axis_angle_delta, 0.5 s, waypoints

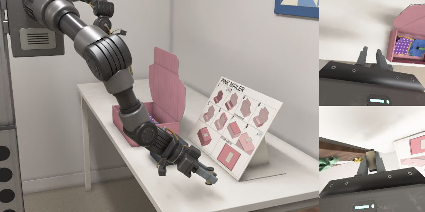R 502 -631 847, 77 -30 -57, 36 93 0, 20. L 450 298 1033, 37 -4 -93, -10 -99 0, 26. Base. Camera -32 -1623 1412, 33 90 -29, 94 -34 1

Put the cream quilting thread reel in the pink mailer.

right position: -7.1 12.7 9.5; rotation: 0.08 0.59 0.80 29.3; gripper: 1.6
left position: 0.0 0.0 0.0
base: 0.0 0.0 0.0
